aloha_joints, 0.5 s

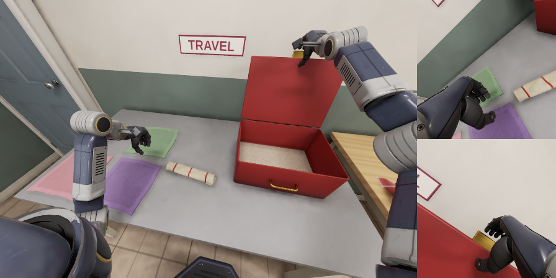R joints 18 105 -75 27 65 -31 17, 852 -232 1267, 69 1 -73, 73 1 69, 63, tips 15 8 124, 21 85 125, 4 85 125, -13 86 121, -28 88 109. L joints 60 46 -34 108 41 -105 0, 464 370 974, -1 -1 -100, -100 -1 1, 32, tips 15 -23 124, 20 -70 126, 4 -70 126, -12 -71 121, -27 -72 110. Torso joints 539. Base. Head 12 43. Camera 116 17 1406, 72 15 -68, 20 -98 0
[1.050, 0.803, -0.596, 1.883, 0.720, -1.824, -0.008, 0.33, 0.015, -0.023, 0.124, 0.020, -0.070, 0.126, 0.004, -0.070, 0.126, -0.012, -0.071, 0.121, -0.027, -0.072, 0.110, 0.313, 1.838, -1.304, 0.472, 1.137, -0.546, 0.303, 0.65, 0.015, 0.008, 0.124, 0.021, 0.085, 0.125, 0.004, 0.085, 0.125, -0.013, 0.086, 0.121, -0.028, 0.088, 0.109, 0.539, 0.000, 0.000, 0.000, 0.202, 0.744]

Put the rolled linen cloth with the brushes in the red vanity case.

[1.050, 0.804, -0.596, 1.881, 0.720, -1.824, -0.008, 0.33, 0.015, -0.023, 0.124, 0.020, -0.070, 0.126, 0.004, -0.070, 0.126, -0.012, -0.072, 0.121, -0.027, -0.073, 0.110, 0.464, 1.902, -1.259, 0.770, 1.090, -0.765, 0.459, 0.65, 0.015, 0.007, 0.124, 0.021, 0.086, 0.125, 0.004, 0.085, 0.125, -0.013, 0.086, 0.121, -0.028, 0.088, 0.109, 0.539, 0.000, 0.000, 0.000, 0.202, 0.744]
